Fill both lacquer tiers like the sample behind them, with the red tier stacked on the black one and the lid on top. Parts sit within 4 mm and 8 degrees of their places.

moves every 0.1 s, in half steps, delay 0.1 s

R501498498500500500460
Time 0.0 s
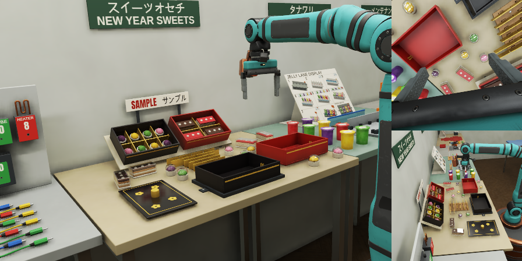C512 R556540569500600500402500480110

R492498498500504500460
R479498500500512500460
R451506504500526500460
R419520507500544500460
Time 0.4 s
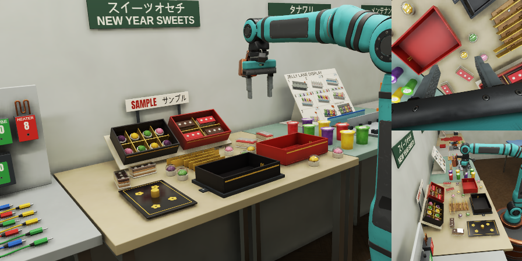C512 R554540569500600500401500483053

R386542512500560500477
R362566513500574500500
R349584515500582500500
R343596514500584500500
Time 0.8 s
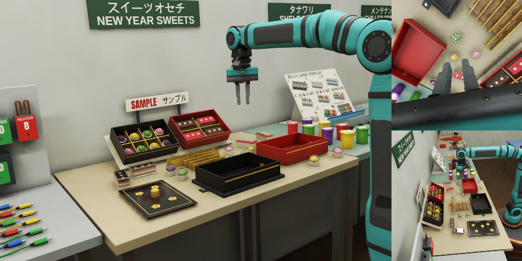C512 R534549571501600500402501521020

R342600513502586501500
R342602513501586502500
R345600514501584502500
R356598513501578502500
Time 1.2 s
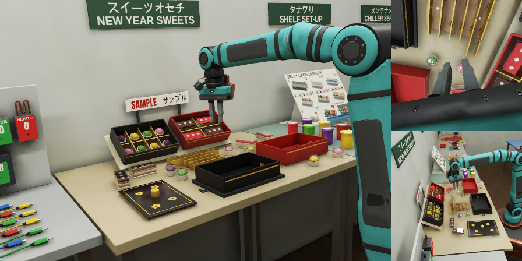C512 R512563574501600500419500558020

R380584512499564502500
R412564507499548502500
R447540503499530502500
R475520501
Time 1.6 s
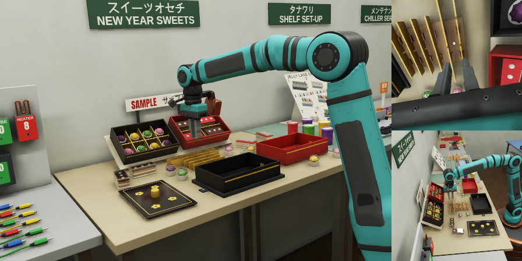C512 R493576576500600500443500582020

hold
R498500499500502500500
hold
hold
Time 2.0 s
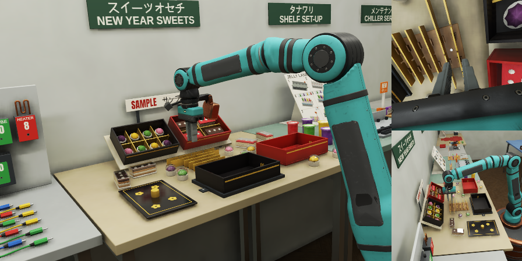C512 R491578576500600500447500585020

R501504498
R499516498
R497536497
R495554496
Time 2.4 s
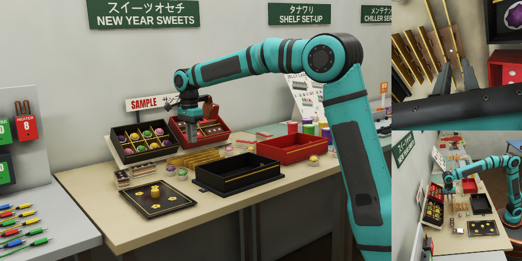C512 R491580576500600500447500585020

R495568496500498500500
R494570498
R497560497
R499544498
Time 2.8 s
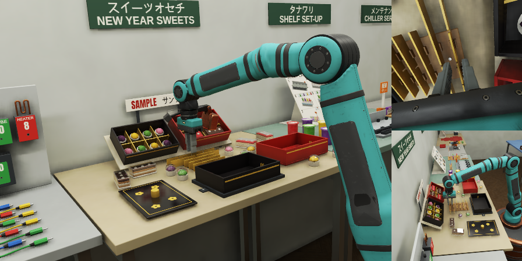C512 R490590576500600500446501584020

R501524498
hold
hold
hold
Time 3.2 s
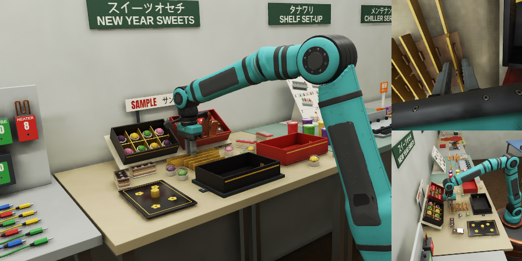C512 R489595576500600500446500584020

hold
hold
hold
R503494497
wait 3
R502496499
hold
hold
R502496499502500501480
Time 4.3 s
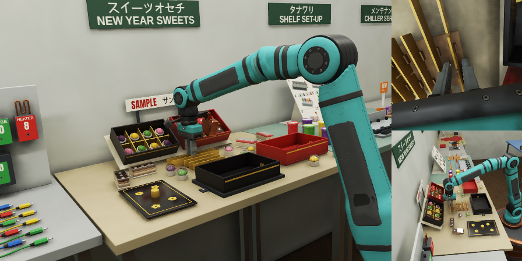C512 R489594575500600500446500584020

hold
hold
hold
hold
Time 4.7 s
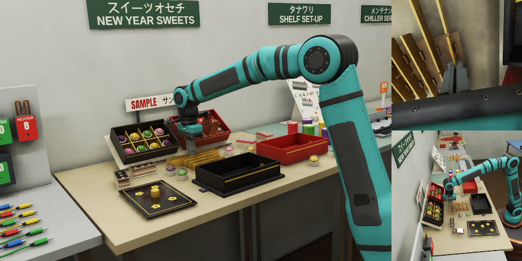C512 R489594575500600501446500584002

hold
R502482499
R502464499
R502434499
R504412495
R511408484500502500500
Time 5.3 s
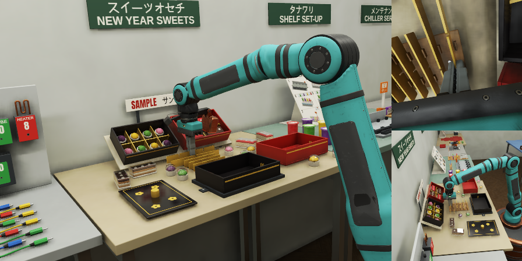C512 R489590575500600501446500584002

R522416467500504500500
R542442435499510502500
R561466408499514502500
R577486383498516499500
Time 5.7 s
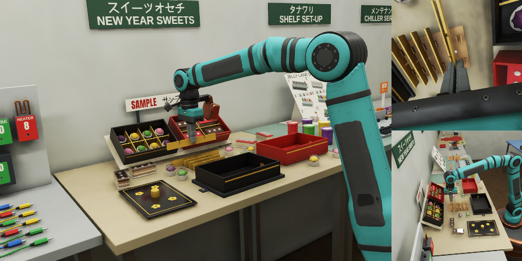C512 R493577570500600501448499586002

R587494371498518499500
R589498364498520499500
R591498362500520500500
R592498361500520500500
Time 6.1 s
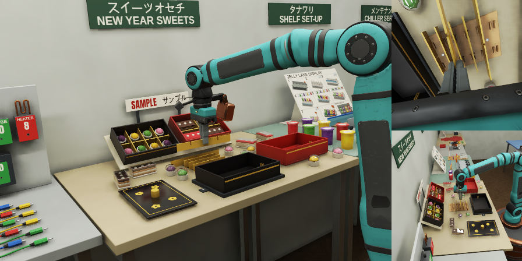C512 R504576553500600500456500590002

R591498362500520500500
R588504368498520499500
R580510378498518499500
R564520404498514499500
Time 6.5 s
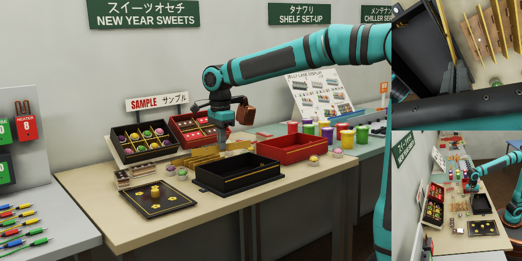C512 R520577529500600501468499595002

R546526430500510500500
R527522460
hold
hold
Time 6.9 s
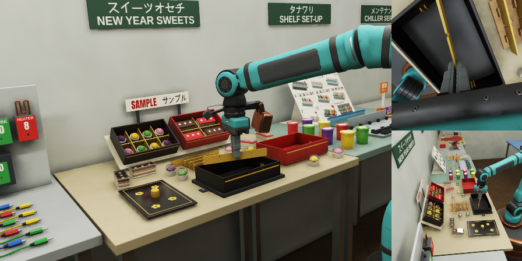C512 R527580518500600500473499596002

hold
hold
R501506498500498500500
R501514498499496502500
R501522498499486502500
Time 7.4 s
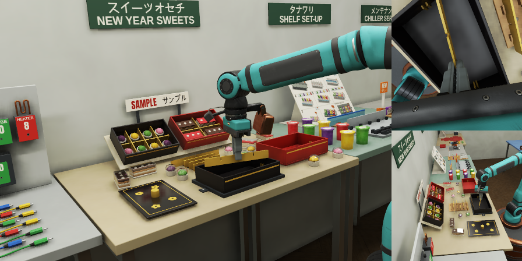C512 R527581518500600500473500596002

R501524498499476502500
R501520498500466500500
R501518498500460500500
R501512498500462500500
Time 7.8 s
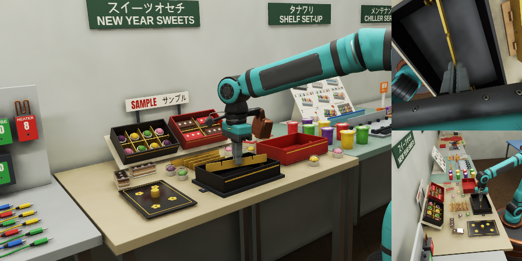C512 R527585518499600500461500592002

R501508498500470500500
R502504499500482500500
R502500499500490500500
hold
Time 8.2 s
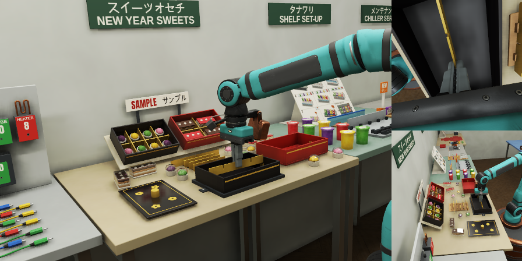C512 R527587518499600499447500585002

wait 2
R500498500
R501500498
R501504498
R501508498
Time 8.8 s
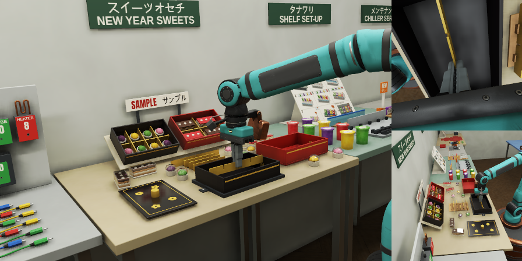C512 R527587518499600499446500584002

R501510498
R501512498
R502512499
R502514499
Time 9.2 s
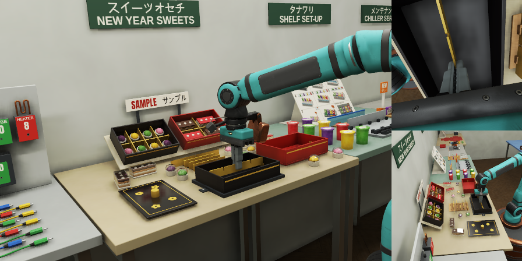C512 R527589518499600499446500584002

R502514499
R501514498
R501514498
R501514498
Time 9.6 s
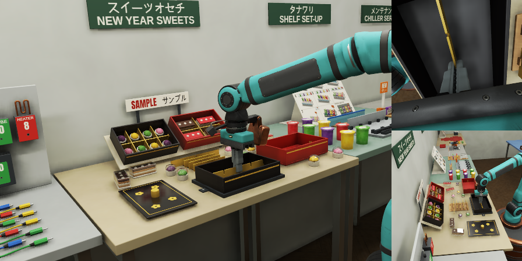C512 R527591518499600499446500584002

R502514499
R502514499
R502512499
R501508498
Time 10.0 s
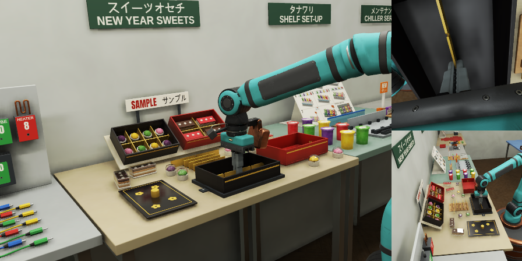C512 R527594518499600499446500584002

hold
hold
R501500498
hold
R501500498499500502518
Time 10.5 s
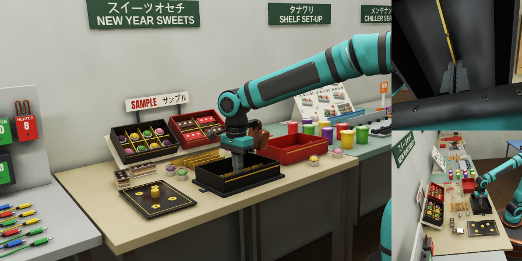C512 R527594518500600500446500584002

hold
hold
hold
hold
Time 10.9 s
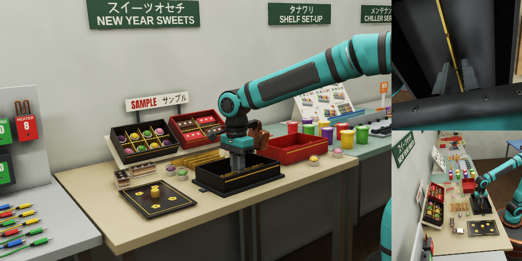C512 R527595518499600500446500584020

hold
R502480499
R502458499
R501426498
R500406500
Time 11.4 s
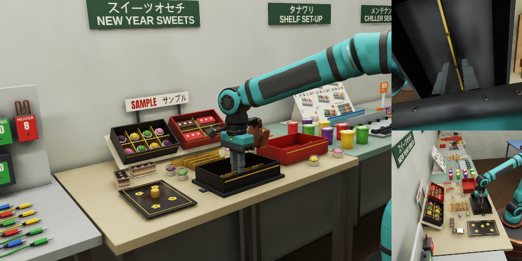C512 R527592518499600500446500584020

R493414508
R484436520
R460464549
R435484577501500498500
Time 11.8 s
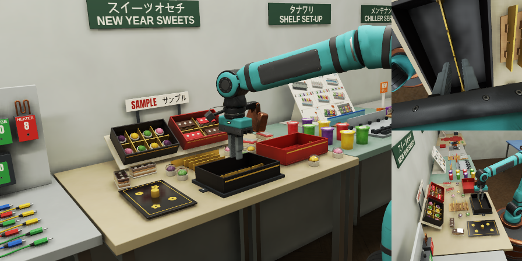C512 R525579519499600500446500584020

R415504602
R406522612
R419534597
R441540572
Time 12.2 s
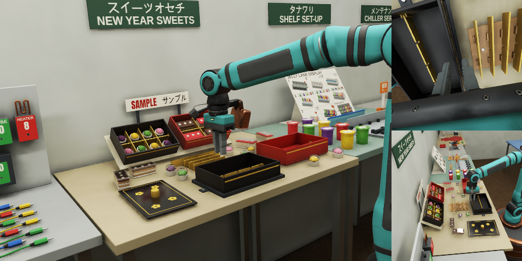C512 R513580535500600499446501584020

R467528540
R487516517
R496504505
hold
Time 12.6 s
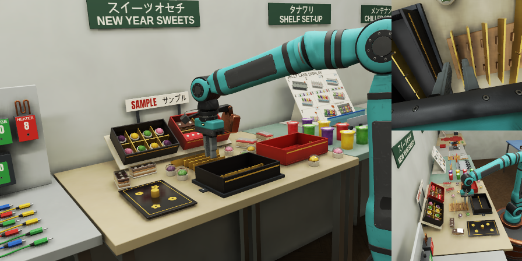C512 R507585542500600500446500584020

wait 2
R502504499
R502514499
R501530498
R501542498
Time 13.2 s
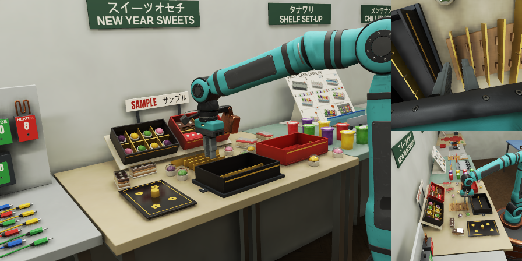C512 R506586542500600500446500584020

R501542498
R501534498
R502520499
hold
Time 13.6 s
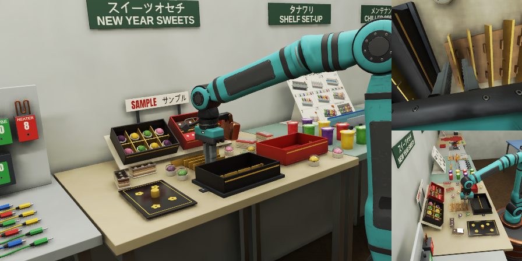C512 R506592542500600500446500584020

R502502499
hold
hold
R501498498500500500480
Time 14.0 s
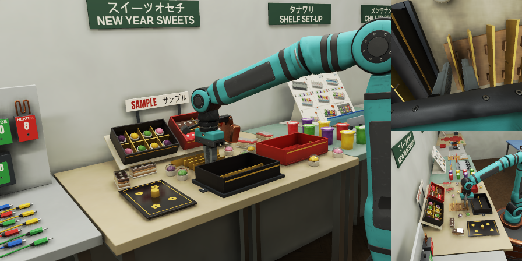C512 R506594542500600500446500584020

hold
hold
R502496499
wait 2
R502480499
R502460499
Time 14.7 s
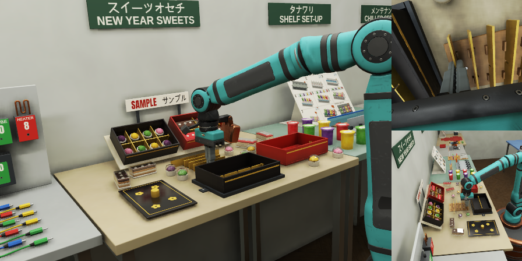C512 R506594542500600500446500584002

R502428499
R504406495500496500500
R507404485500484500500
R512422468500468500500
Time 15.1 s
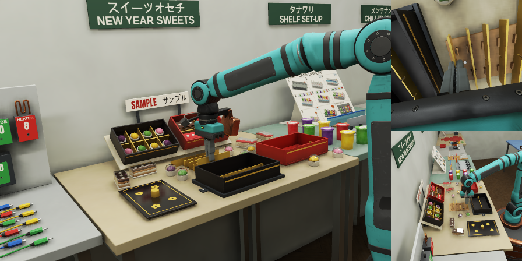C512 R506585542500600500445500584002

R516450446500444500500
R522474425500424500500
R526488412500408500500
R529496404500400500500
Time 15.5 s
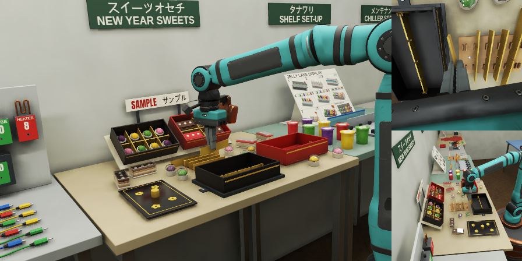C512 R508576535500600500427500568002

R529498402499396502500
R530500400499396502500
R531502405499398502500
R529508411500406500500
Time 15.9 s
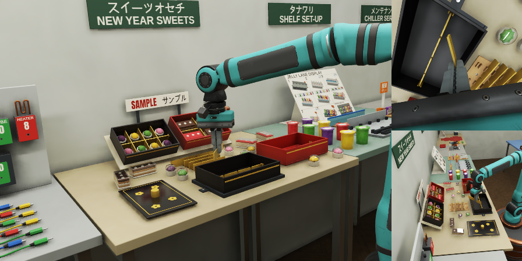C512 R512576520500600500402500520002

R523518430500424500500
R516526448500446500500
R509522469498468499500
hold
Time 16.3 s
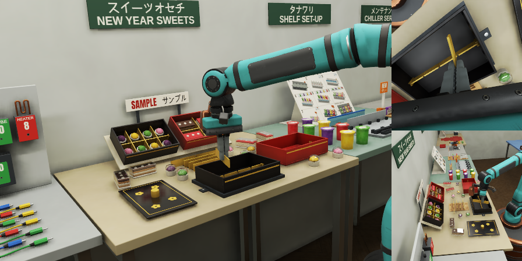C512 R516578508500600501403500475002

hold
hold
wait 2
R502502499
R502508499500498500500
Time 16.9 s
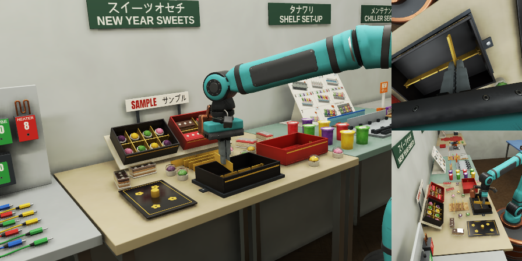C512 R516580507500600500405500468002

R502512499
R502514499500490500500
R502514499500484500500
R504514499500476500500
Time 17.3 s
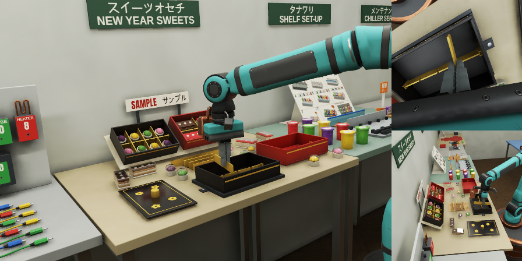C512 R516582507500600500406500467002

R504514499499472502500
R506512500501470502500
R504512499501474502500
R504512499502480501500
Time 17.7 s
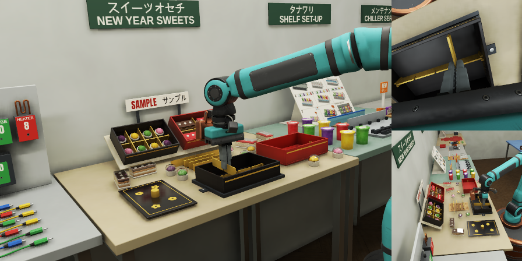C512 R517584507500600499411500454002

R502512499500486500500
R502514501
R502514499
R502514499500500500500
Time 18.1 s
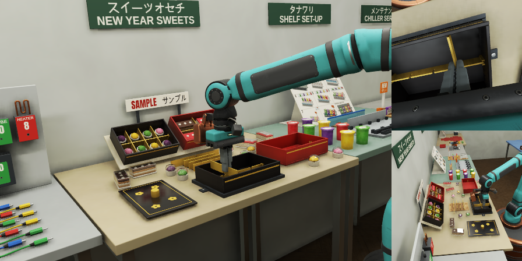C512 R517586507500600500416500446002

R502514499
R501512498
R501514498
R501512498
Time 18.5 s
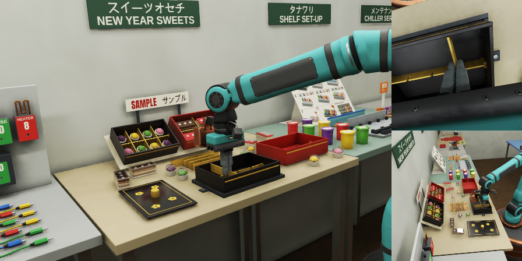C512 R517589507500600500416500446002

R502514499
R502514499
R502514499
R501514498
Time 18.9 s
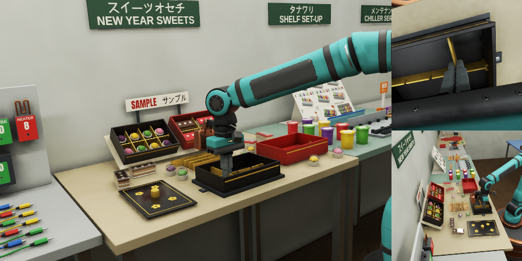C512 R517591507500600500416500446002

R501512498
hold
hold
hold
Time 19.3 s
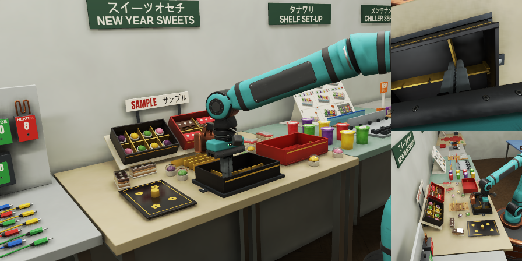C512 R517594507500600500416500446002

R502498499500500500518
hold
hold
hold
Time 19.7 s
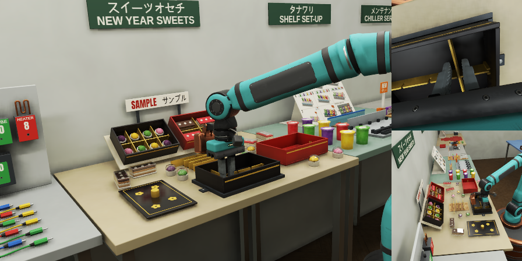C512 R517594507500600500416500446020

R501480498
R501460498
R501426498
R502406501
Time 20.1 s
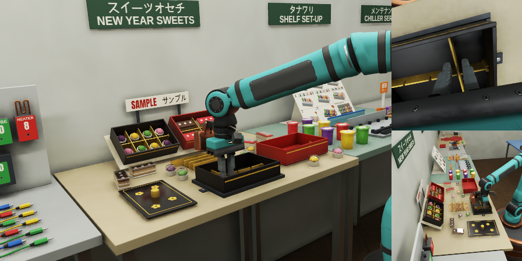C512 R517591507500600500416500446020

R498408508500510500500
R494428521500522500500
R485456542500548500500
R479478563500570500500
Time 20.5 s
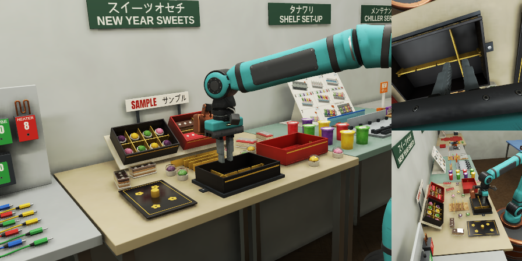C512 R516577509500600500411500454020

R472492579500588500500
R469496591500598500500
R467498595500604500500
R467498597502606499500
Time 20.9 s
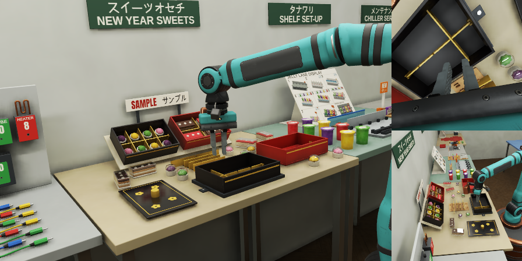C512 R512576521500600499400500496020

R467498597502608499500
R467502597502606499500
R468518593500604500500
R470536587500596500500
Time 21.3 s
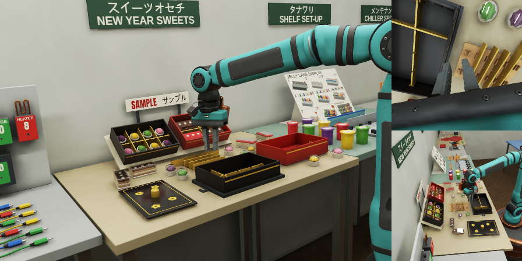C512 R507576536500600500414500551020

R477548570500578500500
R485546550502556501500
R492532527502532501500
hold
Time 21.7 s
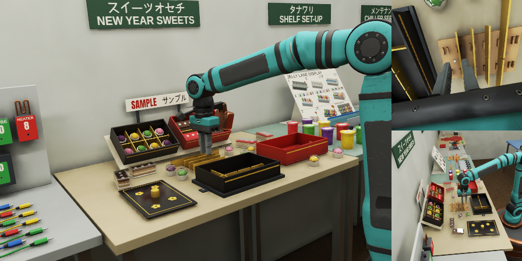C512 R503584547500600500442500582020

hold
R502500501
hold
R502498499500500500500
R502502499
R501508498
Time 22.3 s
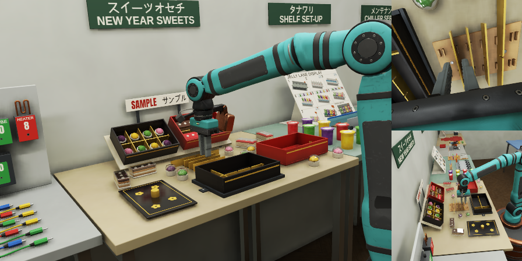C512 R502585548500600500446500584020

R501522498
R501536498
R501542498
R502538499
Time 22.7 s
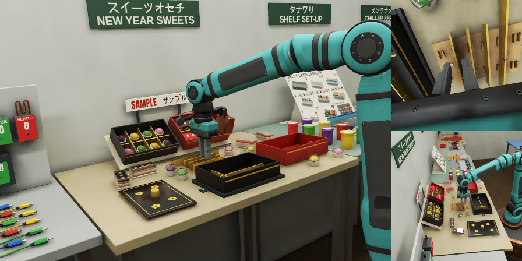C512 R502589548500600500446500584020

R502526499
R502514499
hold
hold
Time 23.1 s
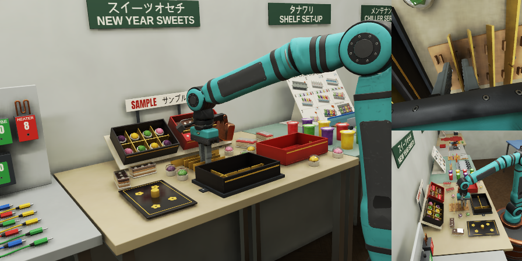C512 R502594548500600500446500584020

hold
hold
R502496499500500500480
hold
hold
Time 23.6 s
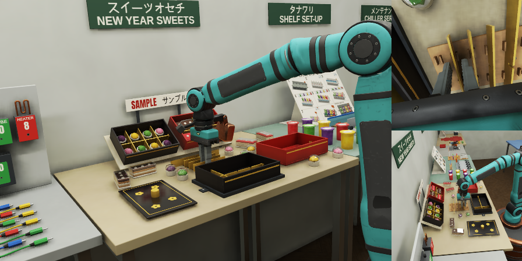C512 R502594548500600500446500584009

hold
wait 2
R502480499
R502460499
R502426499
